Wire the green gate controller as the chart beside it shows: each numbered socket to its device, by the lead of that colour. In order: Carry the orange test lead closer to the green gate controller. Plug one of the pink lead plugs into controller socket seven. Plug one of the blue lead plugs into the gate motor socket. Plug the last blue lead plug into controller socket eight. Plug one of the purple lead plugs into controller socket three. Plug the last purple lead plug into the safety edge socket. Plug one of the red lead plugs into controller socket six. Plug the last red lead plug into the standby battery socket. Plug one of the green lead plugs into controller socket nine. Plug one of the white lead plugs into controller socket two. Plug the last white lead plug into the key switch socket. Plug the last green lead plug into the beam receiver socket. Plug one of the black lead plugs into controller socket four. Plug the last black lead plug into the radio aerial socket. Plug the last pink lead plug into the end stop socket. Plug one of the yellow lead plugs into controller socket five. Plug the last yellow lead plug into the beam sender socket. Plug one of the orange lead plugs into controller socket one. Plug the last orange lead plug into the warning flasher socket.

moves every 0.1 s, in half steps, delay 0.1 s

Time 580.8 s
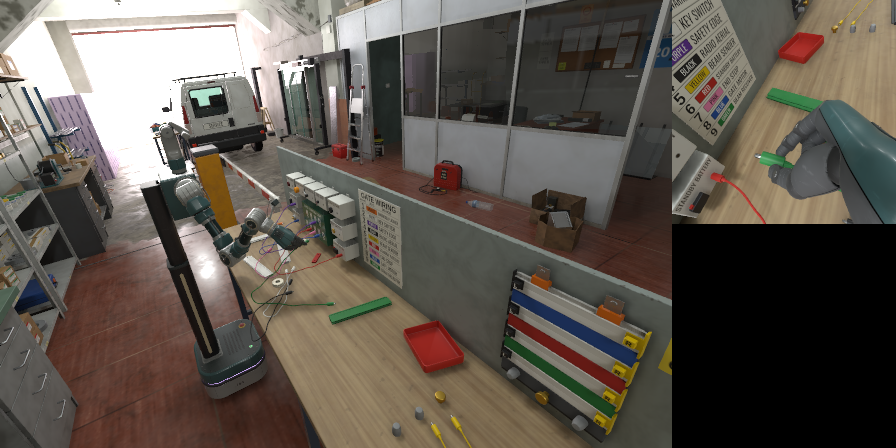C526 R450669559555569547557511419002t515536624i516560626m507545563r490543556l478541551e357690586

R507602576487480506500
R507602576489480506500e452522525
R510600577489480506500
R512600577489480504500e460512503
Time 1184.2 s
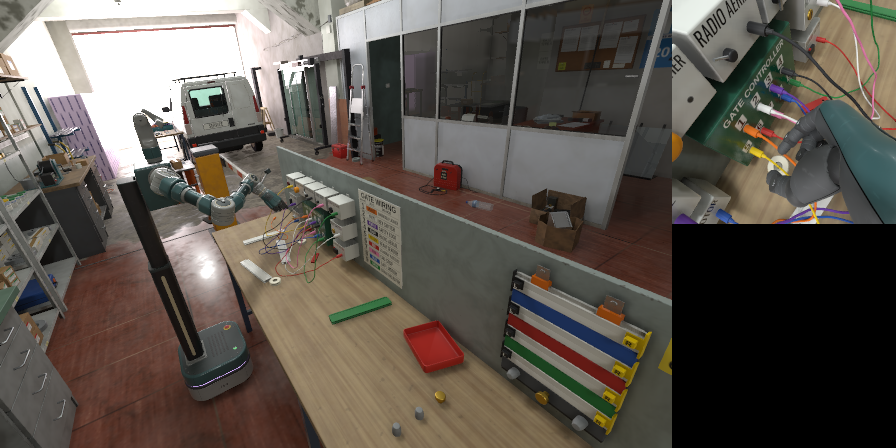C526 R412662659532575559565528429008t515530623i516563624m506544573r490540565l479539559e367628570

R392474566497470505500t500497501i500503501m500500501r500500501l500500501e514504532
R396484578500472502500t500504499i500496499m500500499r500500499l500500499e517512550
R399494583502474500500t500498501i500503501m500500501r500500501l501500500e518518564
R401500585502476498500
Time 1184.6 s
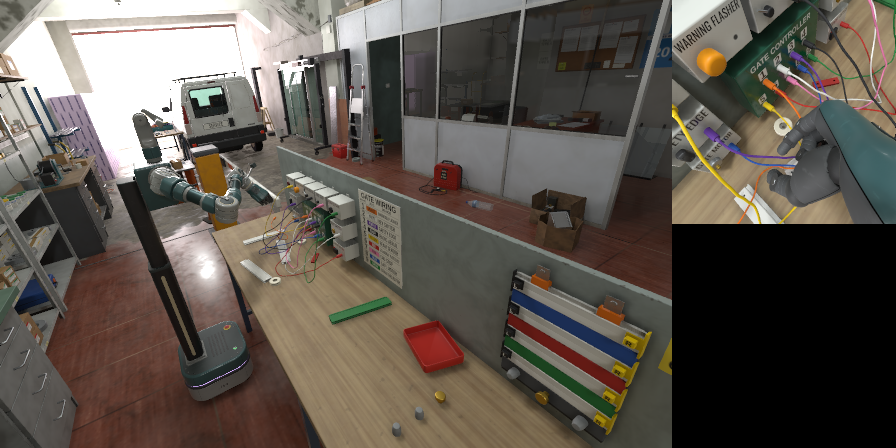C526 R390657673516576563577529444007t515530623i516563625m506543574r490540565l478539559e369628575

R411510591499476496500m500500501l500500501
R422526599497478494500
R439546604497482492500e500532600
R454560606496484491500e493528595
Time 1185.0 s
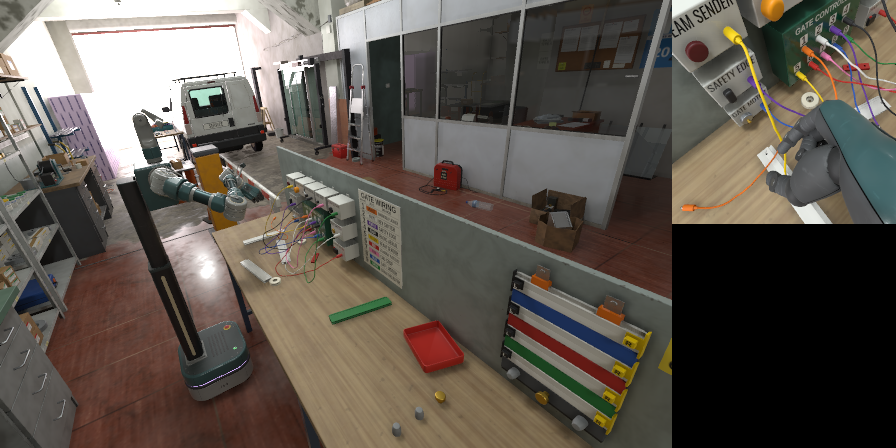C526 R373661692509576564586526457011t515528624i516566626m507543575r490540566l479539560e371635594

R470568603494486489500e486528590
R477574600494486489500e479530587
R481578601494488489500e475528586
R483580600494490489500e469524587
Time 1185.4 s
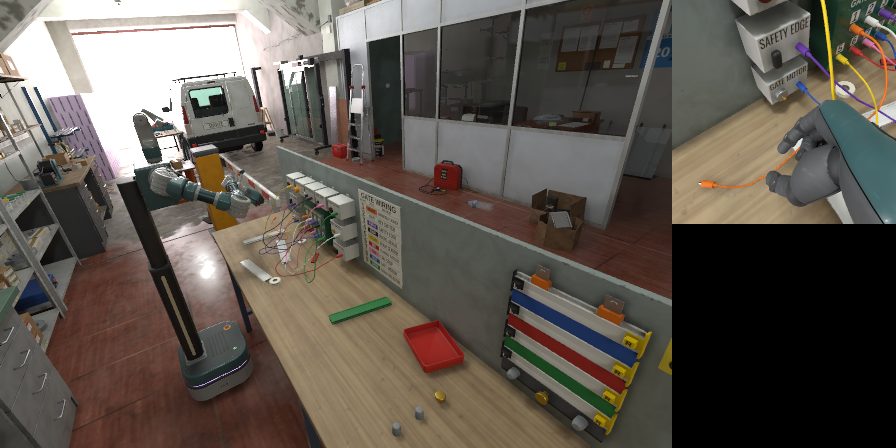C526 R367676714508578562592518465011t515528624i516566626m507543575r490540566l478539560e368641615

R489580599494490489500e463522586
R495582598494490489500e458520583
R506584592496490491500e455518577
R516586589497492492500e449516576
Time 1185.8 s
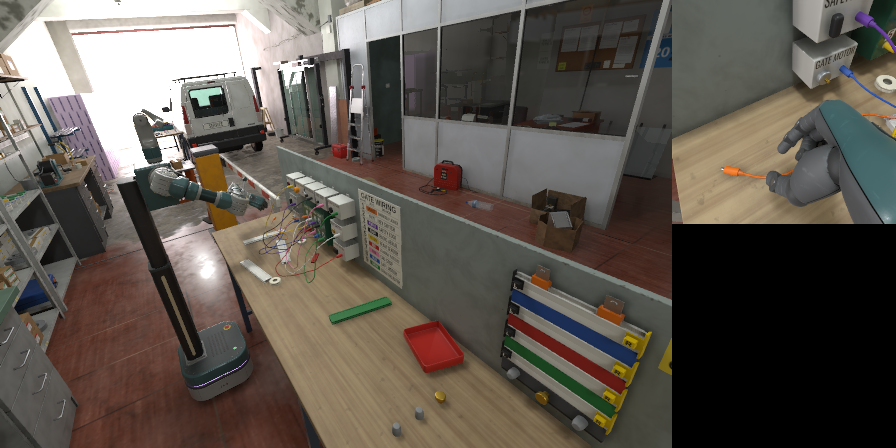C526 R365693735510581558596509472011t515528624i516566626m507543575r490540566l478539560e361646633

R524580575499494494500e449514568
R525570562499496494500e452508561
R524552542
R517534527500500498500
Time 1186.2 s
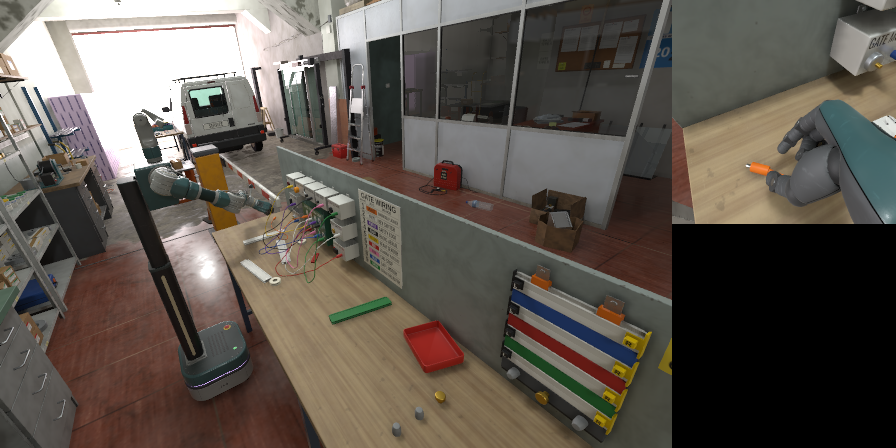C526 R370709750511581558597504476011t515528624i516566626m507543575r490540566l478539560e350648648

R510518512500500498500
hold
hold
hold
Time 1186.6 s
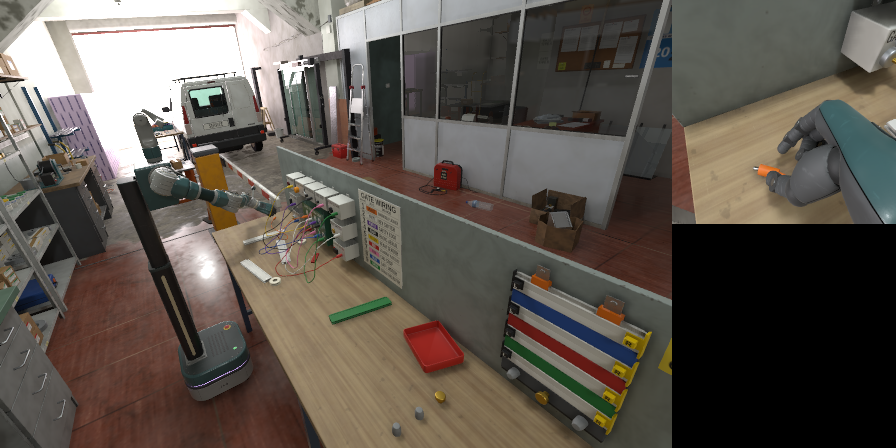C526 R372712753511581557597503476011t515528624i516566626m507543575r490540566l478539560e346649652

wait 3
R500500498
hold
R500500498
hold
hold
R499524504
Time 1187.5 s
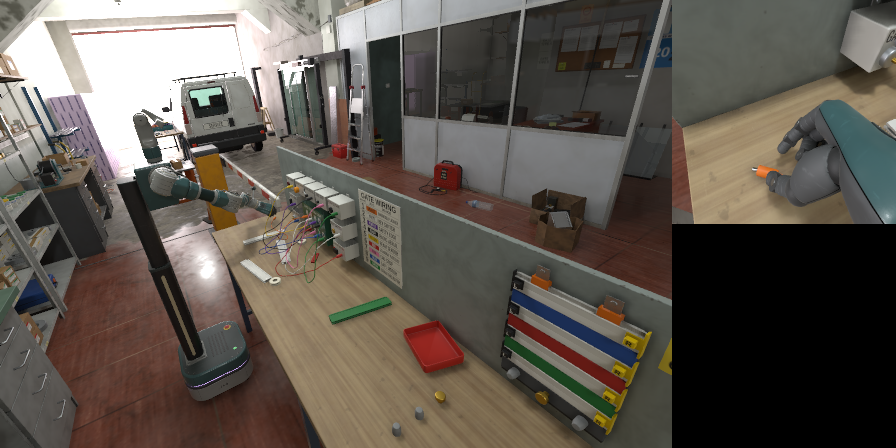C526 R372712753511581557597503476011t515528624i516566626m507543575r490540566l478539560e346649652

R497544509
R495536505
hold
hold
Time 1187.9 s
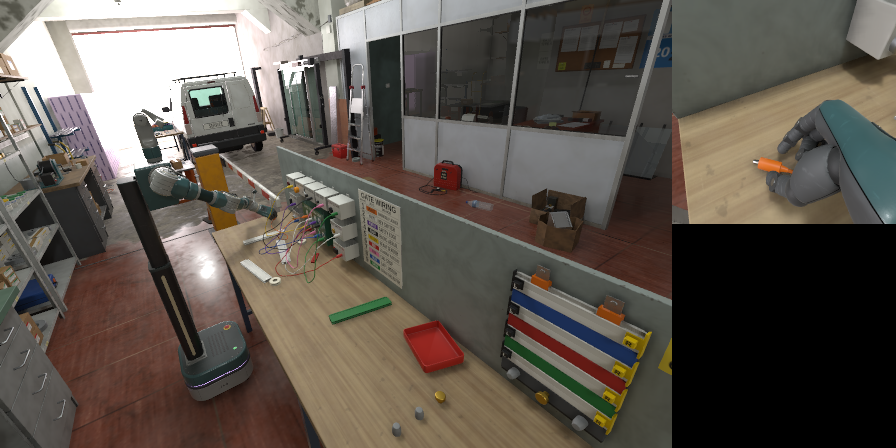C526 R372719754511581557597503476011t515528624i516566626m507543575r490540566l478539560e342651654

hold
hold
R499510506502498498500
R500522510502494498500e473512511
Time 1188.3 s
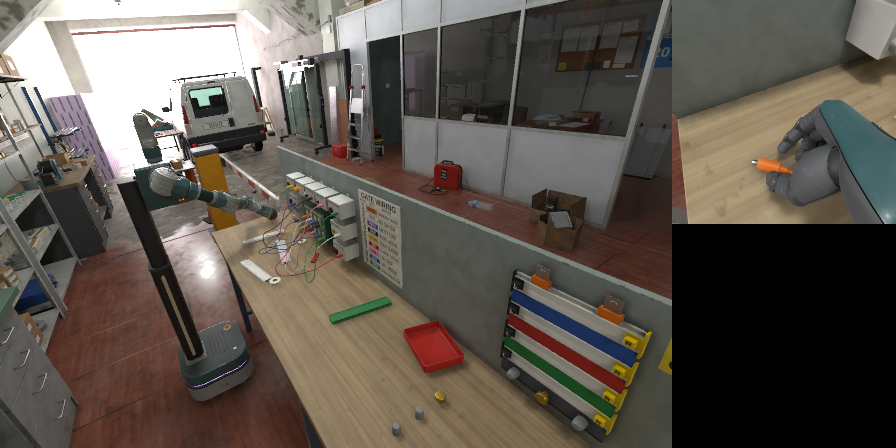C526 R372719754511581558597503476011t515528624i516566626m507543575r490540566l478539560e342651654

R497522509500494498500e475512509
R498512502
hold
hold
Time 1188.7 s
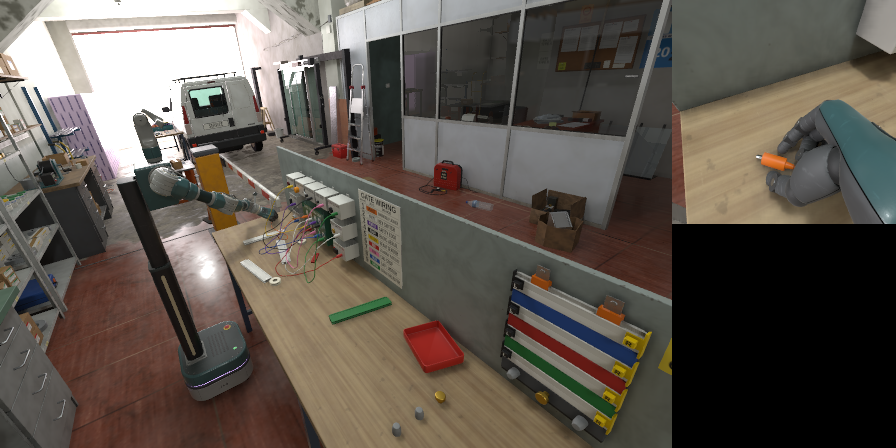C526 R372723755511581558598502479011t515528624i516566626m507543575r490540566l478539560e338653656

hold
R498500498
R498502498
hold
Ri499500500
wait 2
Rt500505500i500494500
hold
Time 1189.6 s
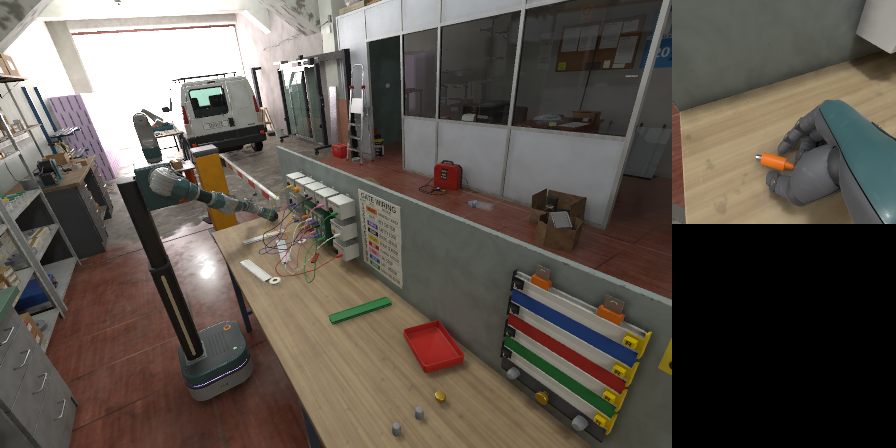C526 R372723755511581558598502479012t515528624i515566626m507543575r490540566l478539560e338653656

Rt500505500i501493500
Rt500505500i501493500
Rt500504500i501493500
Rt500502499i500496498
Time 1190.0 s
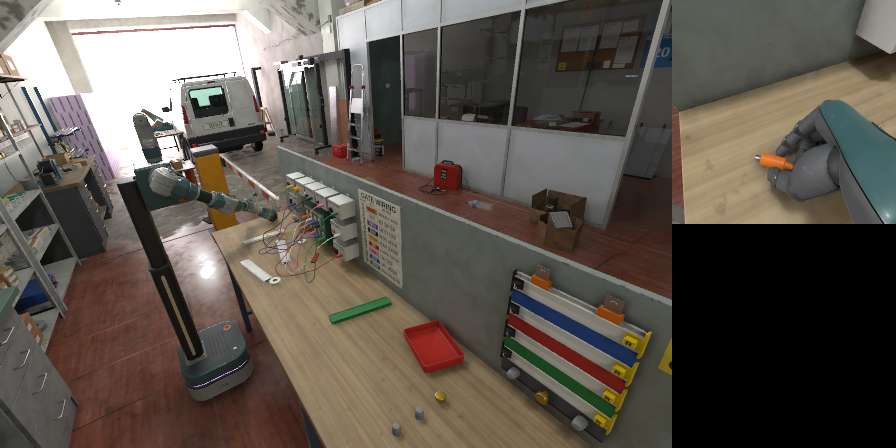C526 R372723755511581558598502479004t515533625i516560626m507543575r490540566l478539560e338653656

Rt500506498i501492497m500500498r500500498l500500498
Rt501511496i502488495m500500497r500500497l501500497
Rt501512496m500500497
Rt501512496i502488496m500500497r500500497l501501497
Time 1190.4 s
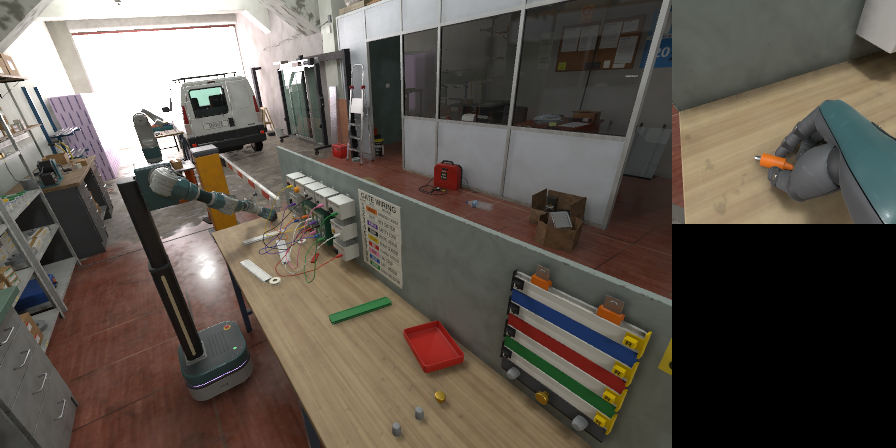C526 R372723755511581558598502479002t515533624i516558626m507543573r490540565l479539558e338653656

Rt500508498i501492497m500500497r500500497
Rt500505499i500494498m500500497l500500498
Rm500500497r500500497l500500498
R495492497t501509497i501490497m500500497l500500498
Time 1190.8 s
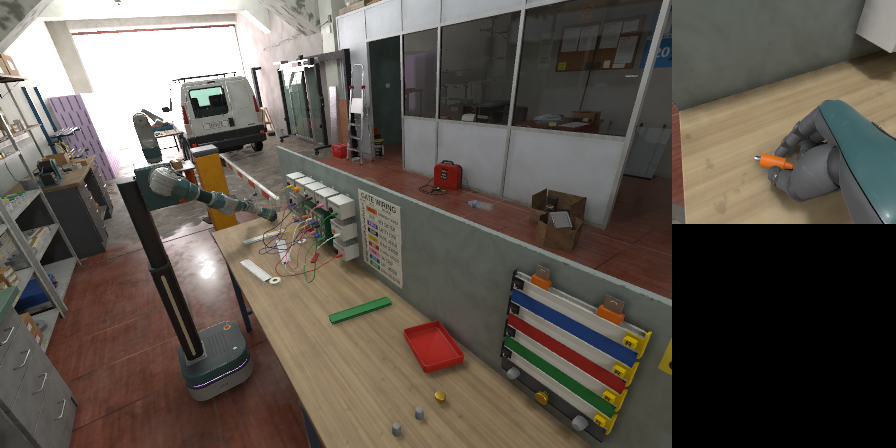C526 R372723755511581558598502479002t515534624i516558626m507544569r490540561l479540555e338653656

R490474492t501512497i502489497m500500497r500501497l500501498
R482458481502498498500t501510497i502490497m500500497l500501498
R471450465502494498500t501507498i501493498
R460454446500490498500t501508498m500501499r499501499l500501499
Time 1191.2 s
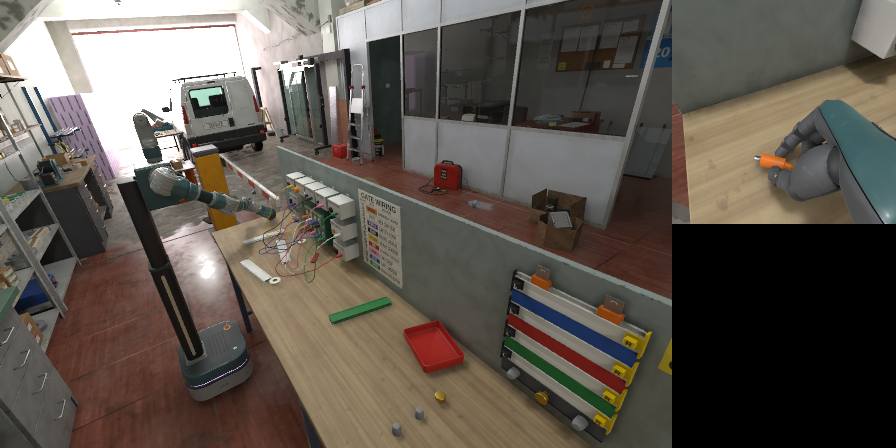C526 R370718754511581558598502480002t515534624i516558626m507544566r491541558l479541553e342653652

R450464434499484496500t501509497i501491497m500501499e550504426
R442476425499482494500t501511497i502489497m500501499r499501499e543504423
R439482421499480494500t501512496i502488496r500501499l500500499e535504425
R439484421499480494500t501514496i502486495m500500499e529504426
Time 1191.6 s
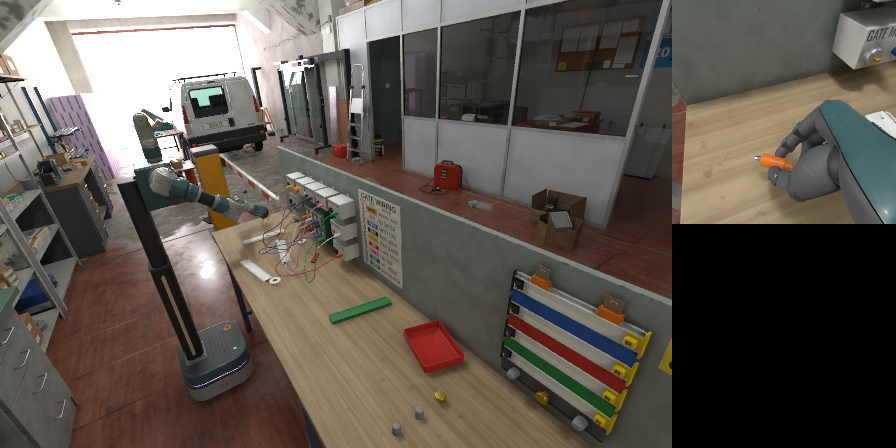C526 R361711740508580559599499489003t515534624i516558626m507545564r490542557l478541552e352654637

R439486421501480494500t501515495i502485494r500501499e526502428
R439488420501480494500e524500429
R442488417499478494500t502515495e521496427
R452492413499476494500e520492421
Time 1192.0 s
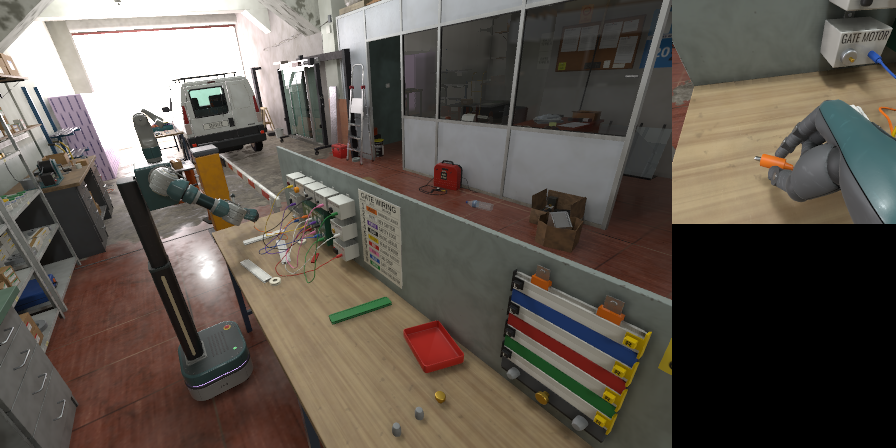C526 R348708724503580560600494503002t515534624i516557626m507545563r490543556l478541551e357655622

R463498409501476494500e521486413
R475504405503474491500e520478405
R487508403503474491500e518470397
R497512401503472491500e513464392
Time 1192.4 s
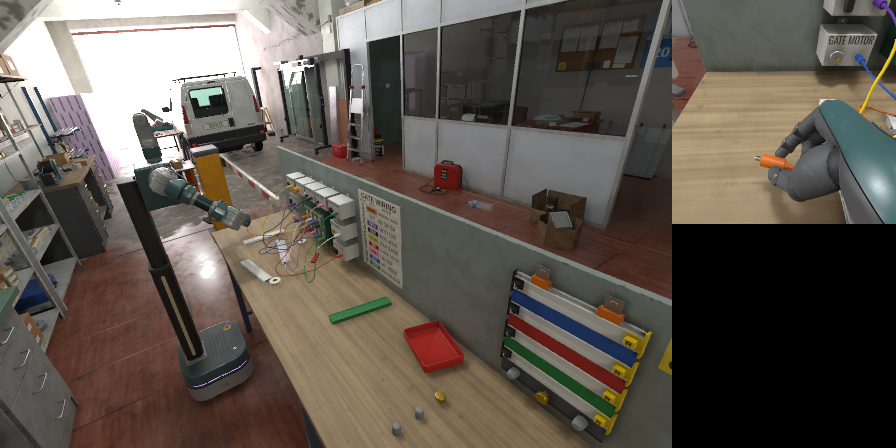C526 R341707704497580560597489520002t515534624i516557626m507545563r490543556l478541551e362652604

R501514402503472491500t501510497i501490497e509458393
R504522410503476491500t501506498i501494498e501460402
R506530422503480493500t501507498m500500501r500500501l501500501e494468420
R506536442501484494500
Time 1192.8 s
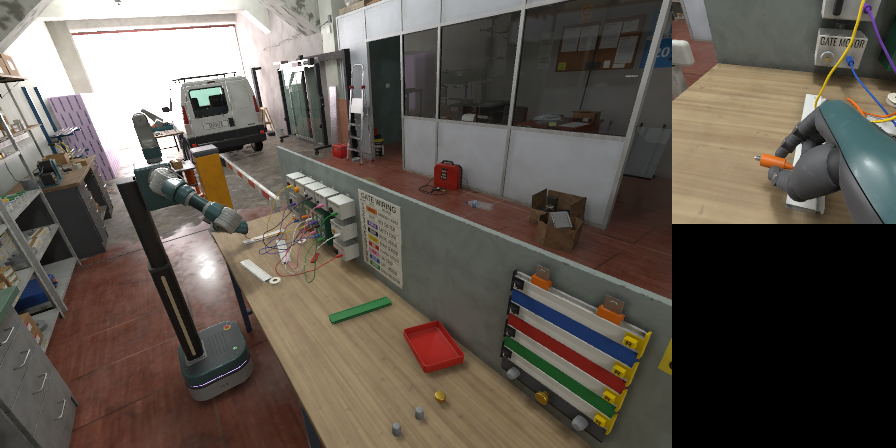C526 R341710684490579560591483538003t515533624i516558626m507545563r490543556l478541551e363645583

R504534465
R501524484
R501510494500500500500
hold
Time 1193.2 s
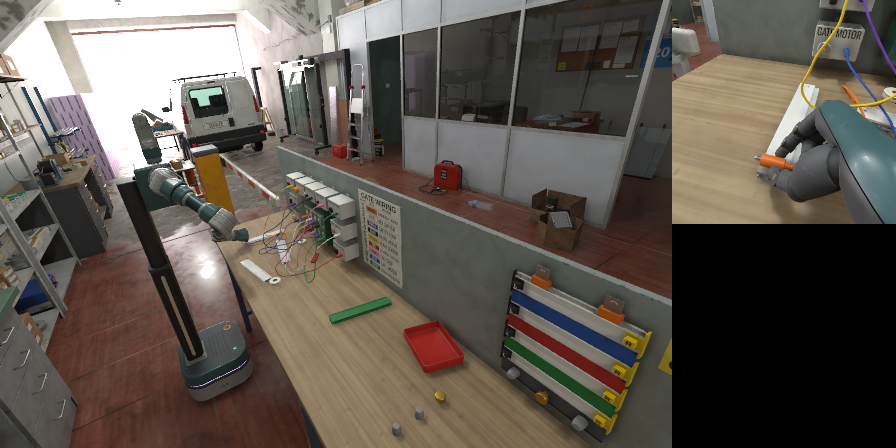C526 R342716675488579560587480544003t515533624i516558626m507545564r490543557l479541552e362643575

R498500500
hold
hold
hold
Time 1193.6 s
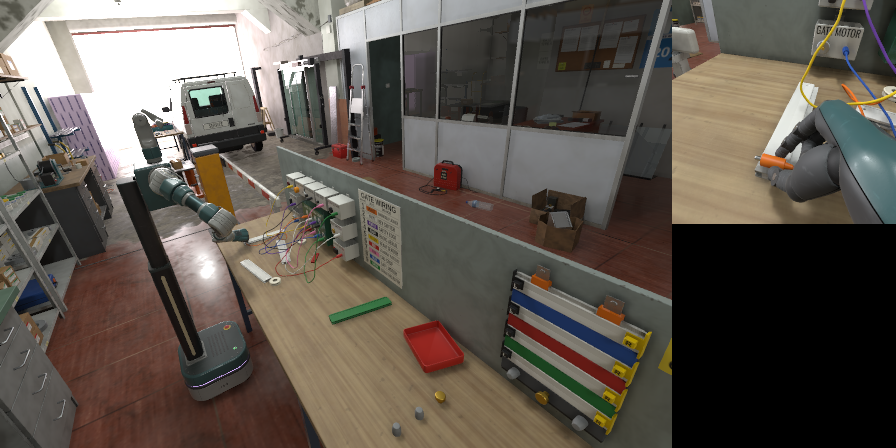C526 R342717675488579560587480544003t515533624i516558626m507545564r490543557l479541552e361643574

R498504502500498500500
R498510502
R498512502
R498510500
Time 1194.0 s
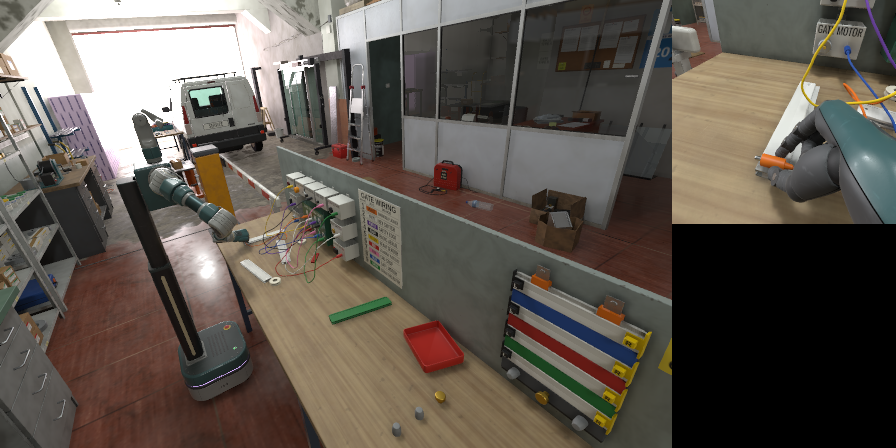C526 R342718675487579560587480545003t515533624i516558626m507545564r490543557l479541552e361643575

hold
hold
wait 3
R496500503
hold
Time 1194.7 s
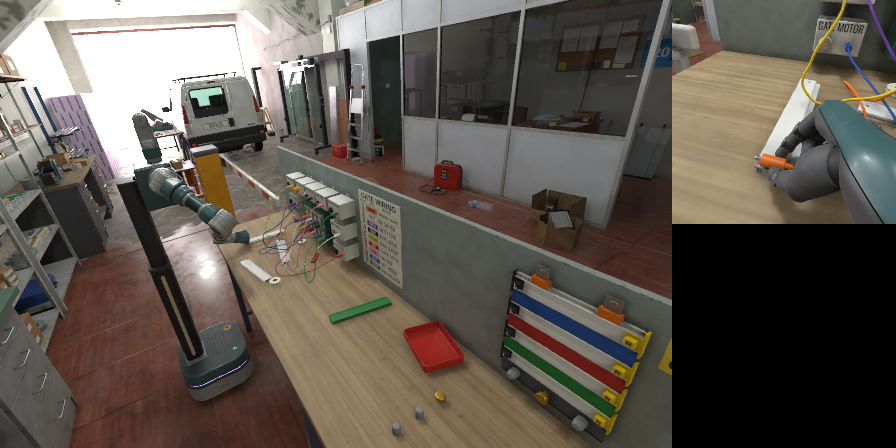C526 R342719675487579560587480545003t515533624i516558626m507545564r490543557l479541552e361644575

hold
hold
R498500500t501506499i501495499m500499502r500499501l500499501
R500500498t501505499r500499502l500499502
R500502498m500500503r500499502
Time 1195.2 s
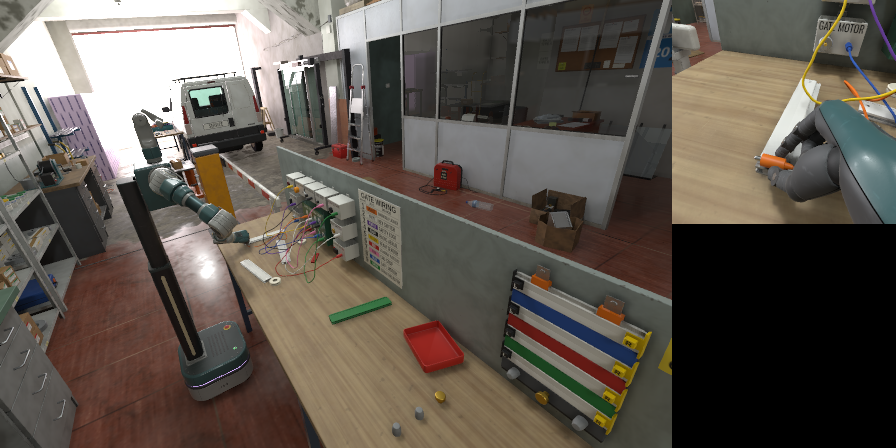C526 R342719675487579560587480545003t515533624i516559626m507544565r490542558l478541552e361644575

R498502500
Rr500500501l501500501
hold
R498502500
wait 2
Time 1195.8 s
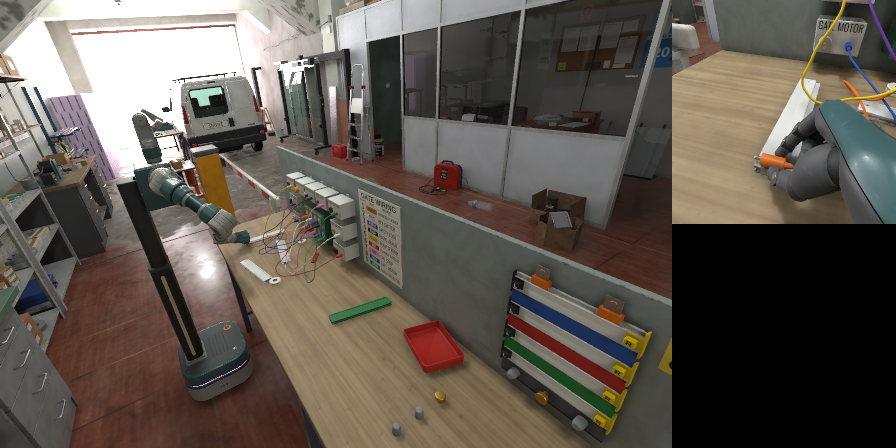C526 R342720675487579560587480545003t516533624i516559626m507544567r490542560l479540554e361644575

Ri500495498m500499501l500500501
R496504501t499504499r500499501
hold
R498506500
hold
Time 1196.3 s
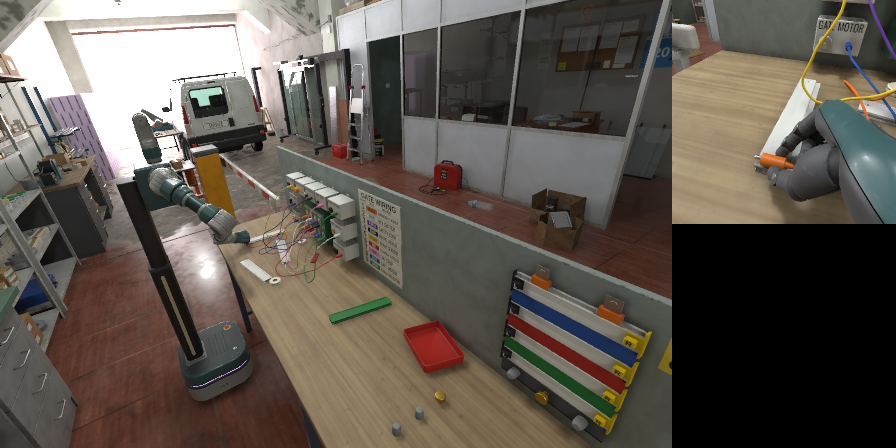C526 R342720675487579560587480545002t516533624i516559626m507544568r490541561l479540555e361644575

hold
hold
R496504501501500496500
R496504501503500491500
R496504501503500491500
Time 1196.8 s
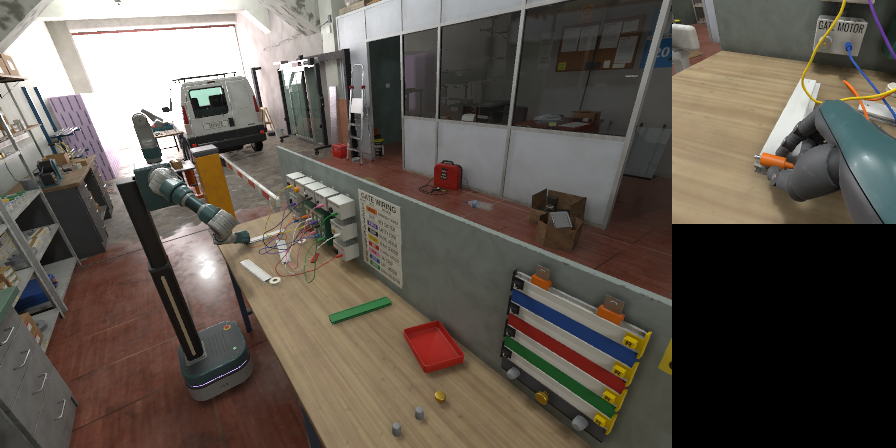C526 R342720675488579560587479545003t516533624i516559626m507544568r490541561l479540555e360645575

Ri501496499m499500501
Rr500500501
hold
hold
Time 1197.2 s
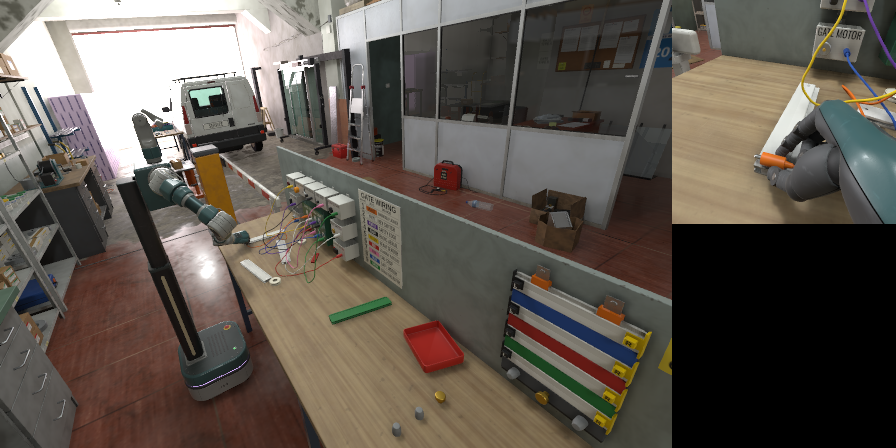C526 R342720675491578561586475544003t516533624i516559626m506544569r490541561l479540555e360646575

R496500501t500508498i501492498
R496498501t500513496i501487496m500500498r500501498l500500499e504494501
R498498500t500515495i502484494m501500497r500500497l500501498
Rt500513496i502487495r500500497
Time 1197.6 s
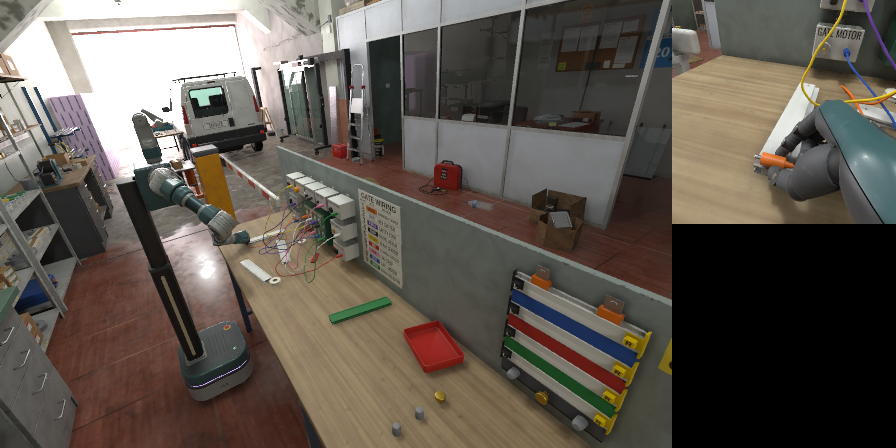C526 R342720675491579561586475545002t515534624i516558626m506544568r490541561l478540555e360645575

Rt501508497i502491497m500500497r500501497l500501498
R496498501t501507498i501493498
R496494501m500501498
R498476502500502500500
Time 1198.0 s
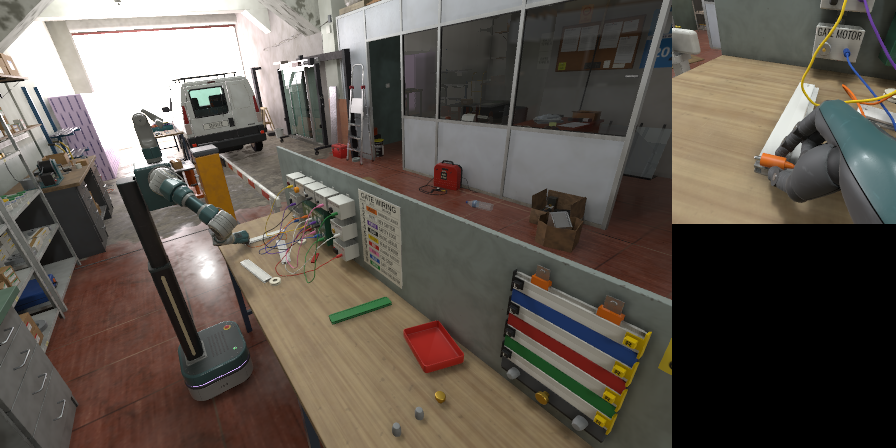C526 R342720675491579561586475545003t515533624i516558626m506544565r490542557l478542552e360645575

R503454506500506502500
R512430512499518508500e513474496
R519416517499532514500e519476507
R522416522497540519500t501508498m500500501e518486521
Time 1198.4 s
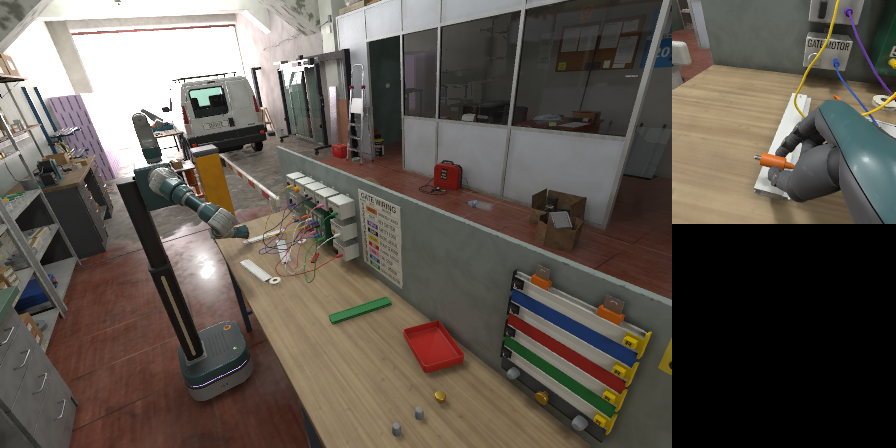C526 R344709676493578562591479536003t515533624i516558626m507545564r490542557l478542552e362642574

R523424524496544523500e515496530
R527430524496546523500t501510497i502491497m499500500e517496536
R528432519496546523500t501511497i502489497m500500499r499501499l500500499e515496540
R535430514498546525500t501513496i502488496m500500498e516490532
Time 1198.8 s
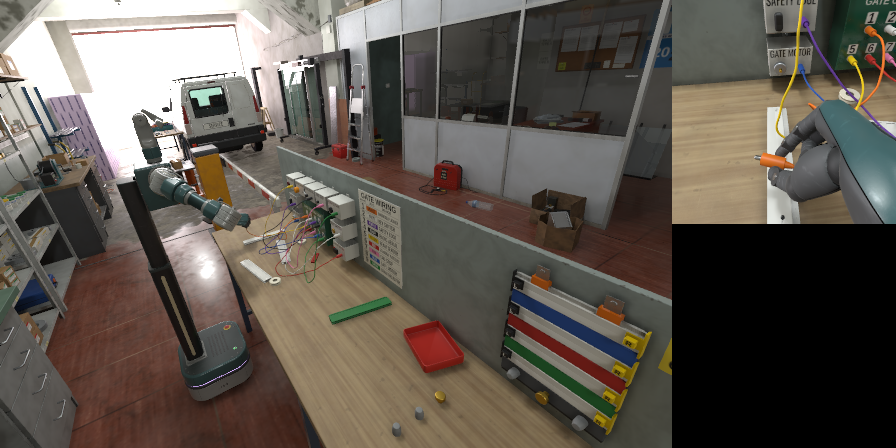C526 R351693681500579561600495506003t515533624i516558626m506545565r490542557l478542552e365640580

R542428507503544526500t502514496i502486495e516482522
R552428497507542525500t502515495i502485494r500500499e516472501
R559428487509540525500e513464483
R566428480510538525500t502514496i502487496e509460472
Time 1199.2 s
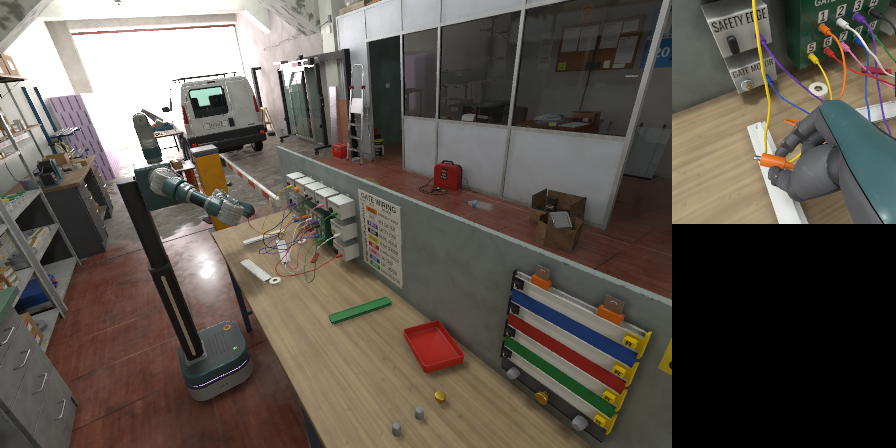C526 R361678681505578562596514475002t515534624i516558626m507545563r490543556l478542551e368637585

R567428476512538524500t501509497i501491497e508458466
R567430476514536524500t501508498i501493498e504458467
R567430478514536524500t501507498m500500501r500500501e503462469
R571434475514534524500l501500501e500460465
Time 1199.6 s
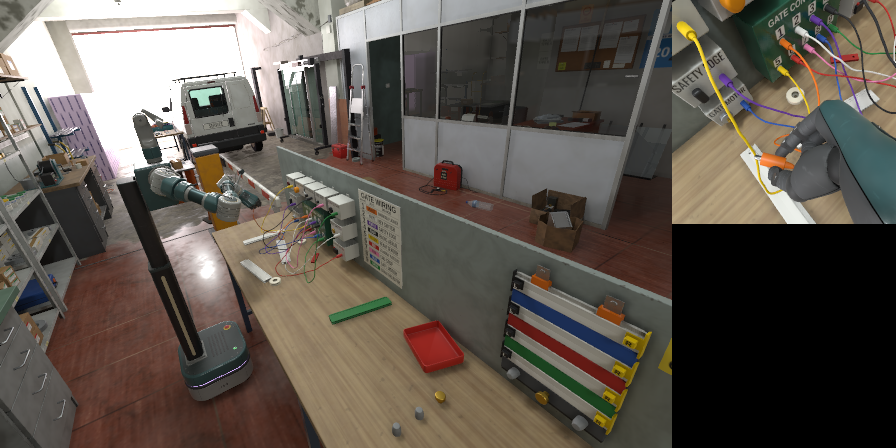C526 R376663677509573568582534453003t515533624i516559626m507545563r490543556l478542551e370628579

R574442471514534524500t501508498
R580452467516532522500t501507498
R583464465518528519500t501509498i501491497
R589476462519524517500t501508498i501492498
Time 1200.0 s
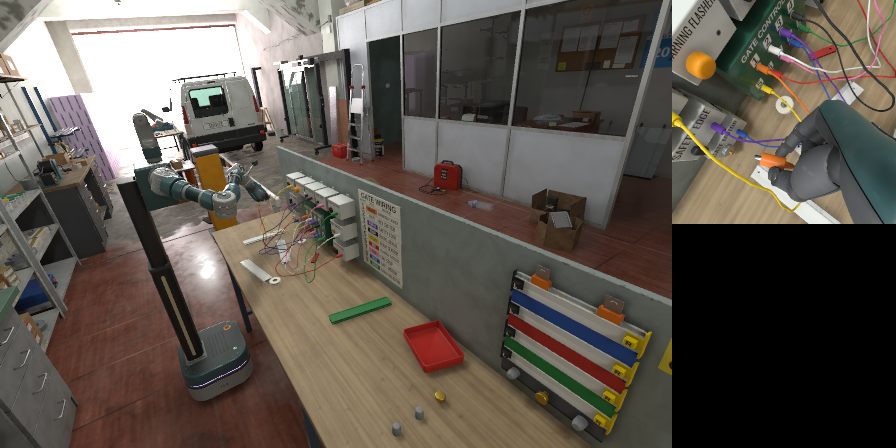C526 R392651671514567573562552441003t515533624i516559626m507545564r490543557l478542552e370621572

R590484459519522517500t501510497i501491497
R591488461517522517500t502511496i502489496m500500499r500500499l500500499
R590492470517522515500t501507498i501492497
R585498485512518510500m499500500e505494507
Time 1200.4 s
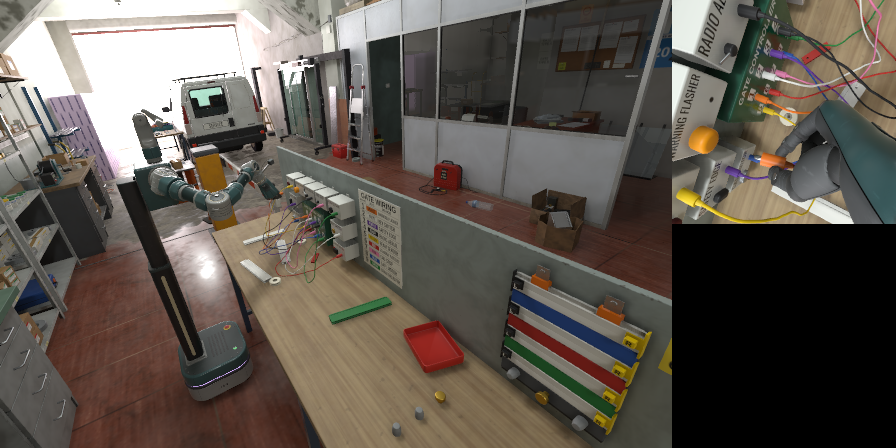C526 R412648662518559579544567440003t515534624i516558626m507545564r490543557l478542552e367619564

R577504498505512507500i501493498m500500501r500500501l501500501
R558506508501508504500t501508498i501492498
R537506512500506502500i501493498
R516502507m500500501
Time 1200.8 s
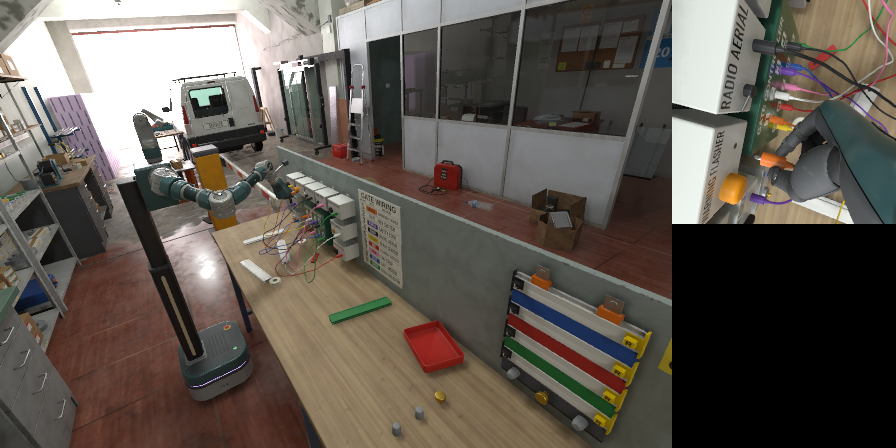C526 R428649662521556580535572440003t515534624i516559626m507545564r490543557l479542552e369619568

Rt501507498l500499500
hold
hold
hold
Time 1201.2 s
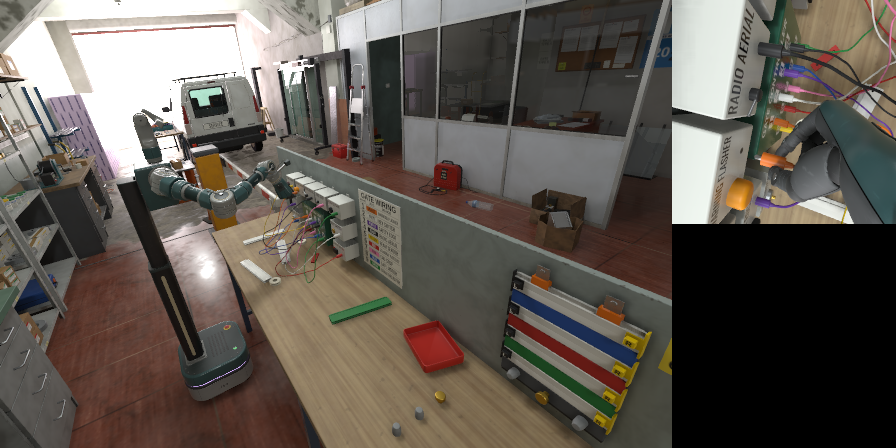C526 R429649663522556580535572440003t515534624i516559626m507545565r490543558l478541552e369619570

hold
hold
R494498503
hold
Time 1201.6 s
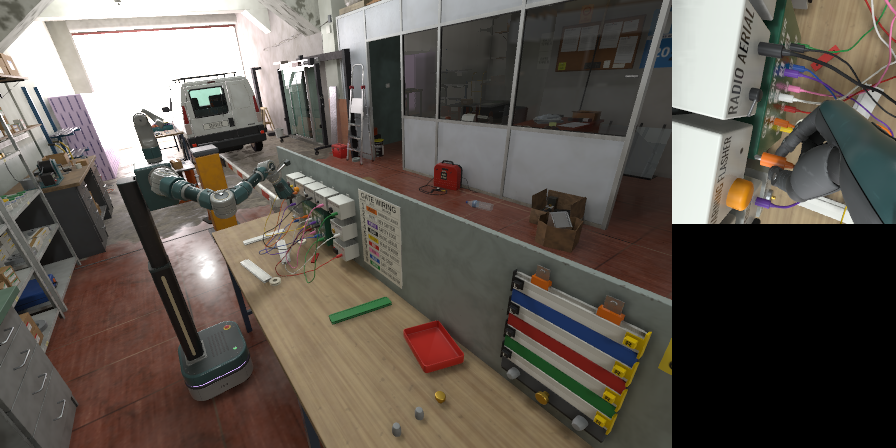C526 R429649663522556580535572440003t515534624i516559626m507545565r490543558l478541552e369619570

hold
hold
R505500503494502511500
R513502506489504518500
